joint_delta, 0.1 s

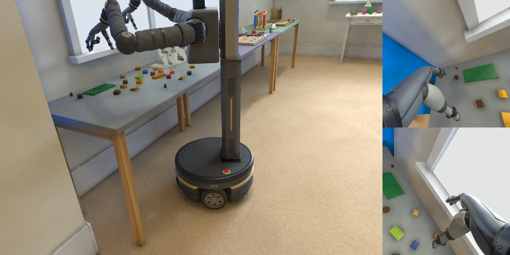R joints 97 57 -66 106 75 -92 45, 546 -272 1074, 0 0 -100, 100 0 0, 96, tips 15 -12 123, 23 106 124, 6 106 125, -10 40 66, -21 39 60. L joints 87 37 -62 105 60 -98 57, 571 147 1026, 0 0 -100, -100 0 0, 96, tips 15 12 123, 23 -106 124, 6 -106 125, -10 -40 66, -21 -39 60. Torso joints 589. Base. Camera -41 1597 1266, 10 -89 -44, -99 -8 -6

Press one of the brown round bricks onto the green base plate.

R500501500500500500500500t500500500i499500500m499500500r500500500l501499500 L494492495505492501511496t500493501i501511501m500508500r500500500l500500500 B500500500
